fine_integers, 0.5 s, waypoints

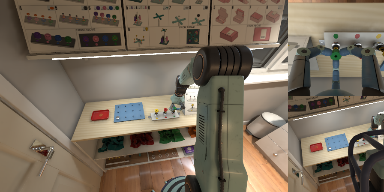R 416 -255 68, 0 0 -100, 73 68 0, 22, tips 0 -19 132, 17 9 132, -16 9 132. Base. Head -25 42. Camera 48 175 666, 67 -31 -67, -42 -91 0
41649,-25481,6806,12481,28796,26,2192,0,-1933,13169,1657,882,13173,-1637,921,13199,0,0,0,-4349,7320

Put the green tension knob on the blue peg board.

42789,-22661,9965,12517,28770,22,726,0,-1733,13069,1119,585,12905,-1132,684,12929,-16,-37,-2,-4288,7320
